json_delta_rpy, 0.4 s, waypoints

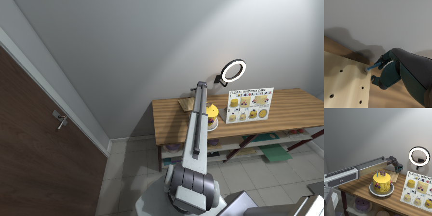R 667 -652 910, -9 -11 -99, 81 -59 0, 28, tips 15 27 122, 24 69 123, 6 69 122, -9 31 78, -18 33 70. Base. Camera 25 131 1655, 62 -33 -71, -47 -88 0

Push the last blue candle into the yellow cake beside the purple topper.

{"arm": {"position": {"x": 3.2, "y": 4.4, "z": -5.3}, "rotation": {"roll": 0.5, "pitch": -0.4, "yaw": 0.4}, "grip": 0.26, "thumb": {"thumb_x": 0.0, "thumb_y": 3.0, "thumb_z": 0.0}, "index": {"index_x": 0.0, "index_y": -3.0, "index_z": 0.0}, "middle": {"middle_x": 0.0, "middle_y": -2.0, "middle_z": 0.0}, "ring": {"ring_x": 0.0, "ring_y": -0.2, "ring_z": -0.7}, "little": {"little_x": 0.4, "little_y": -0.3, "little_z": -0.4}}, "base": {"forward": 0.1, "left": 0.0, "turn_left": 0.0}}
